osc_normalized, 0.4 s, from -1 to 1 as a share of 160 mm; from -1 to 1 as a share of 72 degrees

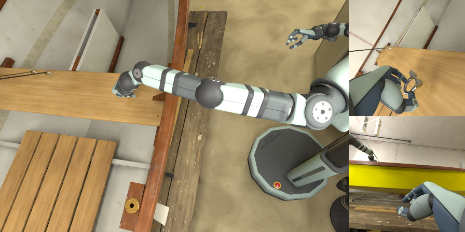R 402 -149 969, 2 90 -44, 77 26 57, 6, tips 12 26 104, 13 52 105, 5 37 62, -8 34 55. L 577 627 1146, -1 0 -100, -87 -50 1, 14, tips 14 -21 91, 14 -56 92, 6 -37 53, -9 -36 46. Camera 6 592 1917, 43 -8 -90, -55 -81 -19

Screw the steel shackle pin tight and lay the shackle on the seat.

[0.000, 0.000, 0.000, 0.000, 0.000, 0.000, 0.85, 0.000, 0.000, 0.000, 0.000, 0.000, 0.000, 0.000, 0.000, 0.000, 0.000, 0.000, 0.000, -0.013, -0.006, -0.002, 0.000, 0.000, 0.000, 1.00, 0.000, 0.000, 0.000, 0.000, 0.000, 0.000, 0.000, 0.000, 0.000, 0.000, 0.000, 0.000]
